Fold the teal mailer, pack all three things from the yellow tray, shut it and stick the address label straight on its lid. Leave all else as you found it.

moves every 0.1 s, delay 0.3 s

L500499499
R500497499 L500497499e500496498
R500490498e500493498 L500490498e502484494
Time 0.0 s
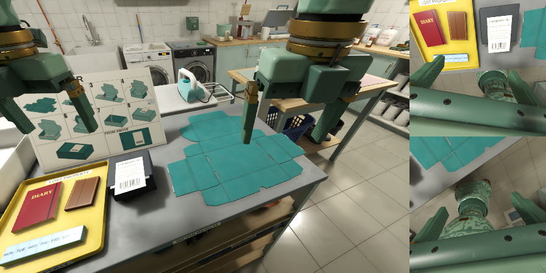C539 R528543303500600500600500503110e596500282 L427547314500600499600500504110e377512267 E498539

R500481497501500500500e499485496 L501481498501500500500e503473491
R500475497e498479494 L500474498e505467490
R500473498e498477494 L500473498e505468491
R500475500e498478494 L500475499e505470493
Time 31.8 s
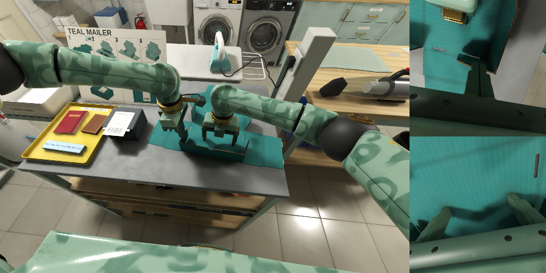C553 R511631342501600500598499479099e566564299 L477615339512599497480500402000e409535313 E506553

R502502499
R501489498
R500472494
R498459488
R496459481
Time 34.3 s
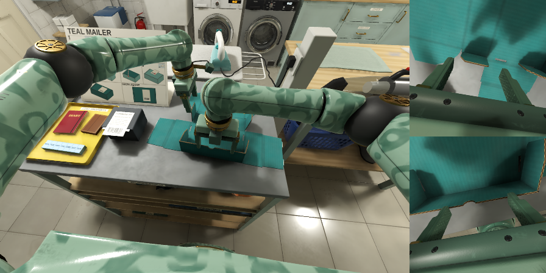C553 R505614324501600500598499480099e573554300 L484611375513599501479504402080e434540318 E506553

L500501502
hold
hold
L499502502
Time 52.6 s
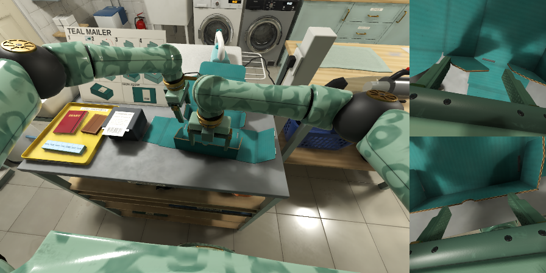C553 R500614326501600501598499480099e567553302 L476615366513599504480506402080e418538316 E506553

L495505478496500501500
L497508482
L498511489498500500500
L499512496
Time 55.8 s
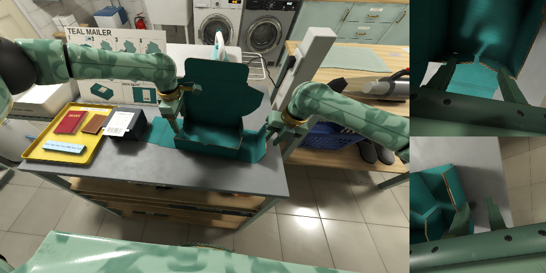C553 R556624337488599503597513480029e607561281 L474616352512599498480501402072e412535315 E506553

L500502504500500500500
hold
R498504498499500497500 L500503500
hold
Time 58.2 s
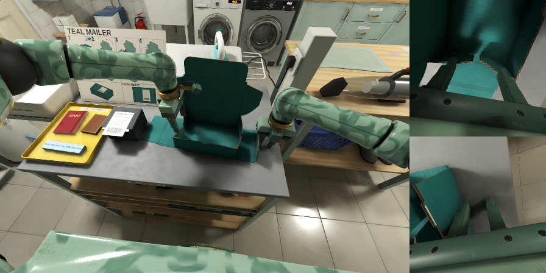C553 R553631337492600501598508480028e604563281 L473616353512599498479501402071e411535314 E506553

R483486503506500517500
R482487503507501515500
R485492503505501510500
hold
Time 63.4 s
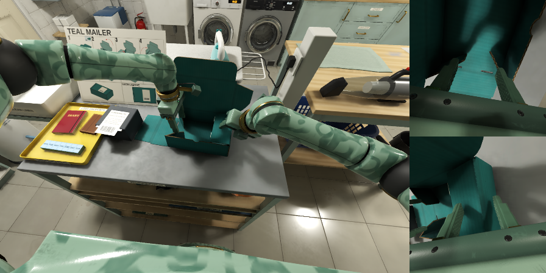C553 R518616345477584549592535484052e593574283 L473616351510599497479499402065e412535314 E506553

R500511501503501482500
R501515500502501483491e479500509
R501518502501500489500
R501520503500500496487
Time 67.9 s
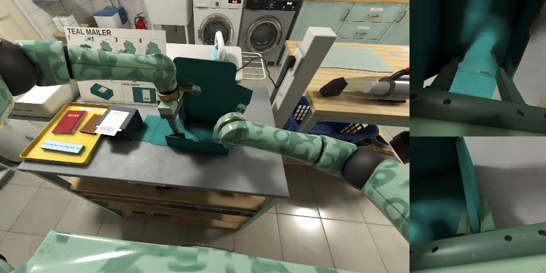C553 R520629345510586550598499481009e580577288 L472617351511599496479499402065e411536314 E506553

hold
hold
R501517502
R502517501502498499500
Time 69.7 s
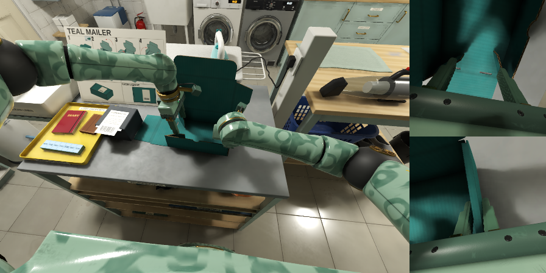C553 R520627345509584553598501483016e581577288 L473616351511599496479499402072e411536314 E506553

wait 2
R498501501
R497501501
R497501501500500500497
R498501500500500500509
hold
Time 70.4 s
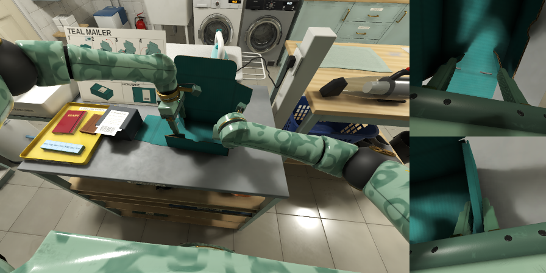C553 R519627345509584553598500482016e581577288 L473616351511599497479499402072e411536314 E506553

hold
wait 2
R498499501 L496509500500500501504
R498497501500499500494 L496508499
R498495501
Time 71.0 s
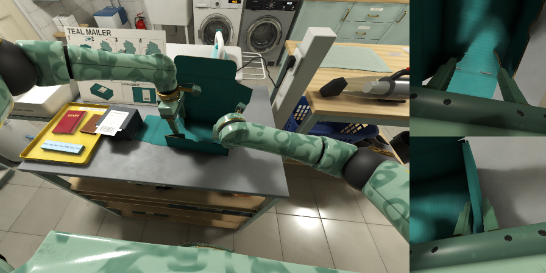C553 R519627345510584554598500482016e580577288 L473616351511599496479499402072e411536314 E506553

R497495500500499500494
R497496500500500500494 L498509500
R496495500500499502500
hold
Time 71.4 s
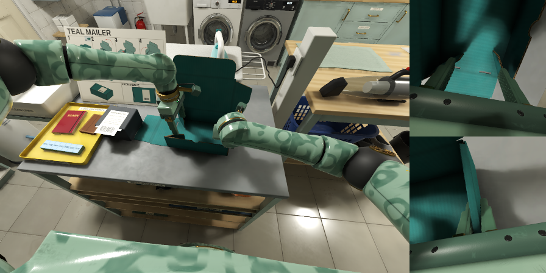C553 R520626345510584553598499482009e580576288 L472616351511599496479499402075e411535314 E506553

R496497500
R496500500500498503508
R497504500
R498509500
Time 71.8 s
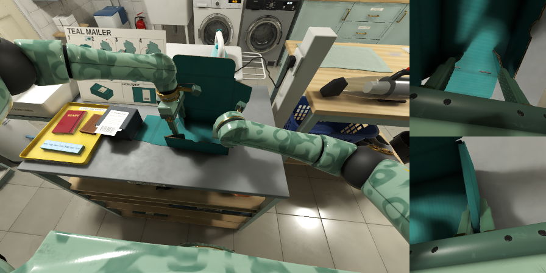C553 R520626345512584553598498481008e580576288 L473616351510599496479498402075e411535314 E506553

R498512500
R499517500e502503498
R499520500
R499519500
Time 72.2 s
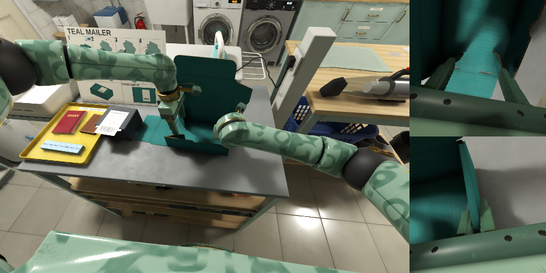C553 R520627345511584554598499481009e580577288 L473616351511599496479499402075e411535314 E506553

hold
hold
L497496502
R499513501 L496483502501499500495
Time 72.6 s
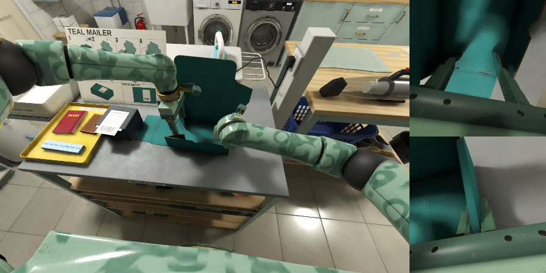C553 R520629345510585552598500481009e581577288 L473616351511599496479498402075e412536315 E506553

R498506501 L492476505501491500500
R497499501 L488478506500482501492
R505498500 L482486507499474502500
R514498498 L478491508499468502492
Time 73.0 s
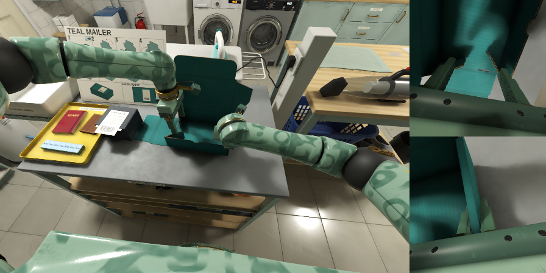C553 R521629345510585552598500481009e581577288 L472611350511599497482499402070e409532313 E506553

R522499495 L477494507499465502500e494486496
R524500495 L478496507499466503491
R524500496 L477499507498466503500
R524500496 L476502508498465502490
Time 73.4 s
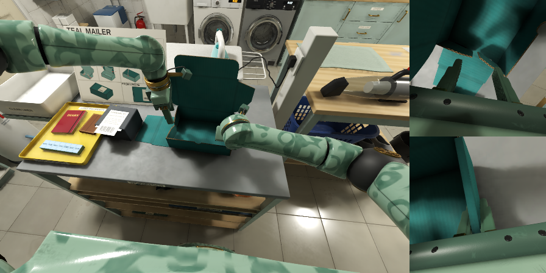C553 R523629344509584553599500483009e584577286 L465606353509600499516498401054e406527311 E506553

R524500496e521493490 L476505508499465502500
R521500496 L477508507499466502490e494504498
R514503497 L477509507499466502500e493508498
R506507499 L477512507499467502495e495508499
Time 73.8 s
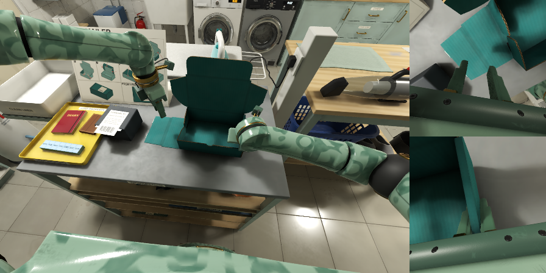C553 R534628342509584553599500483009e595575281 L454606356505600500567497426035e403523309 E506553

R502511500 L481522506499472502500e499512501
R502513500 L486532504499478502500
R502513499 L492525503499487501500
hold
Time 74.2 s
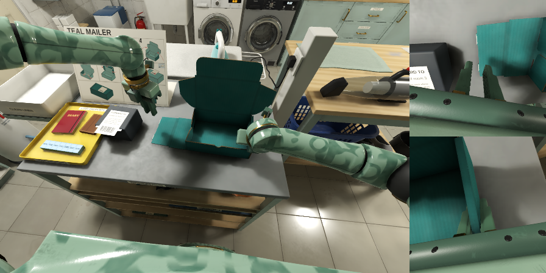C553 R539629341509585552598500483009e598574280 L445611360501600500594499466020e401527309 E506553

hold
hold
hold
hold
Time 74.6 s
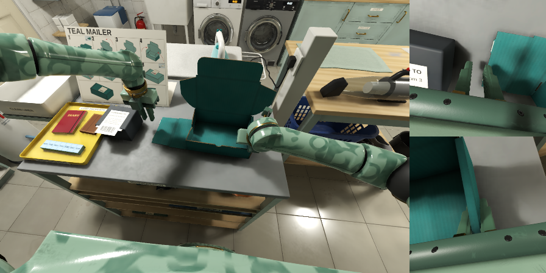C553 R539629341509585551598501482009e598574280 L441619360500600499598500481020e402530310 E506553

L502499500
hold
hold
L501500500
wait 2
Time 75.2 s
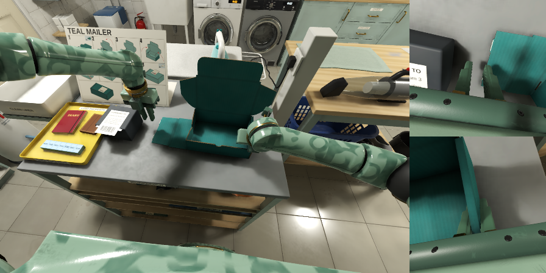C553 R539629342509585552598501482009e598574280 L442619360500600499598500481020e402530310 E506553

L500522501500499500500e500519501
L499541501500498500500
R502512499 L498536500
L500517500
L501507500
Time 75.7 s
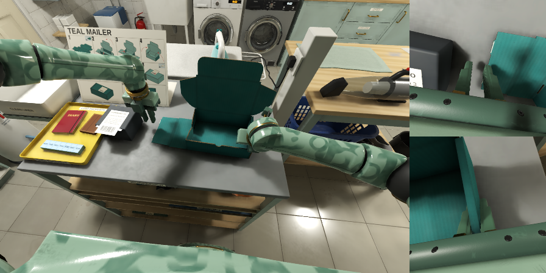C553 R539629341509585552598501482009e598574280 L441627360500600499598500482020e403537310 E506553

L501506501
L503504501
L505503500
L507502500
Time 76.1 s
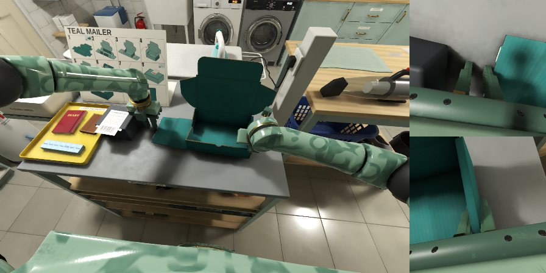C553 R539629342509585552598501482009e598574280 L441632360500600499598500483020e404540311 E506553

L507501499
L505497500500500499500
L505491500500500497500
L507485499499500493500
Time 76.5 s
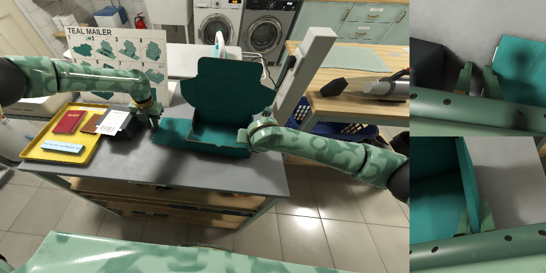C553 R539629342509585552598501482009e598574280 L443632360500600499598500483019e405540311 E506553

L509483499498500490500
L511485498497500487500
L514487498497501485505
L517489497498501485500
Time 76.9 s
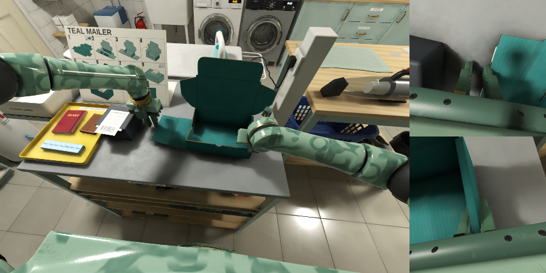C553 R540629341509585552598500482009e599574280 L444627360508600498598492483019e402538309 E506553

L521490497498500487507
L522492496499500495500
L519493497500501503500
L513495498
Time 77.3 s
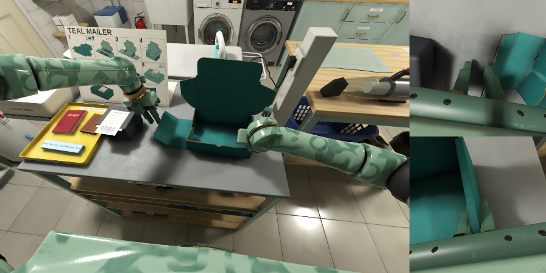C553 R540629342509585551598500482009e598574280 L449622359527596495595473484029e397540307 E506553

L505499499500500502500
L502500500
hold
L503501501
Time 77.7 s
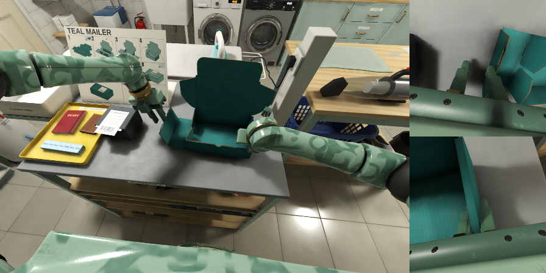C553 R539629341509585551598500482009e598574280 L454620358524597496596476483030e399538308 E506553

L510505499
L516510498
L514516498500500502500
L508519500501500505500
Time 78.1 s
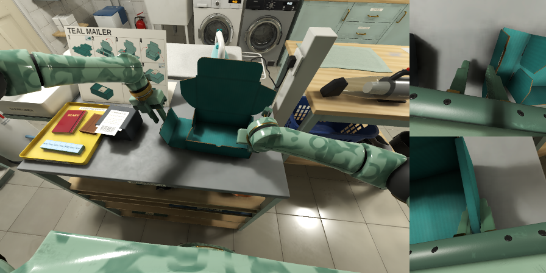C553 R540629341509585551598500482009e598574280 L454620358524597496596476483030e399538309 E506553

L501520500501500510500e518500508
L498518501502500514500
L499514501502500513500
L502510501501500508500
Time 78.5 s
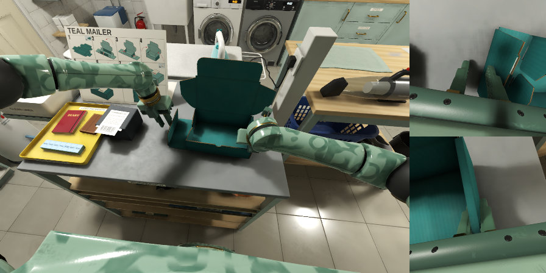C553 R540629341509585551598500482009e598574280 L459627357517598496597483483030e406540312 E506553

L504502500500500498500
L506494499498500489500
L508488499497501484500
L512486498497501481500
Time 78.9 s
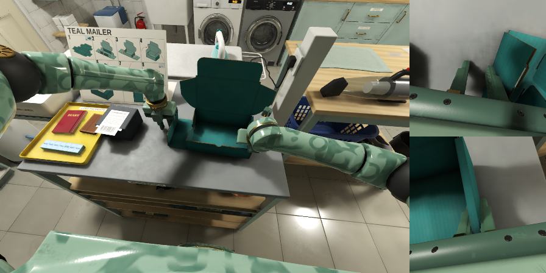C553 R539629341509585551598500482009e598574280 L458630357507600498598492483029e410539313 E506553

L516486497499500480500
L519486497501498480500
L522487496503497481500
L524488496505497482500
